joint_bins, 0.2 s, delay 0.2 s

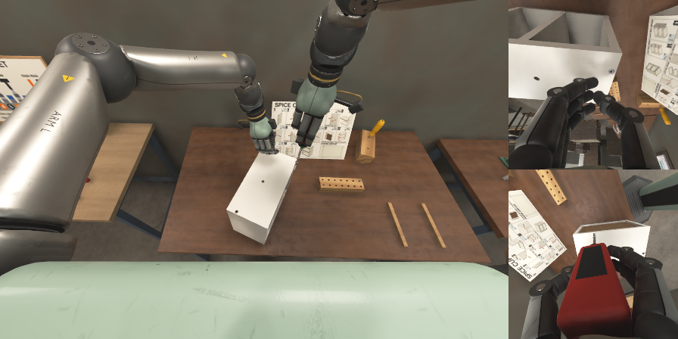R joints 132 29 -117 114 -70 30 19, 478 -134 494, 2 1 -100, -89 45 -1, 36, tips 0 -22 143, 23 28 146, 0 31 146, -23 -15 137. L joints 97 7 -114 73 -53 30 -42, 563 -63 309, -17 -35 -92, 90 -43 -1, 0, tips 0 8 144, 23 -2 146, 0 -6 147, -23 -2 145. Torso joints 921. Base. Head 0 57. Camera 126 -1 854, 54 0 -84, 0 -100 0

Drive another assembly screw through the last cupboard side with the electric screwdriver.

120 109 135 122 132 124 144 41 128 128 128 128 128 128 128 128 128 128 128 128 128 128 128 128 128 128 128 0 128 128 128 128 128 128 128 128 128 128 128 128 128 128 128 128 128 128
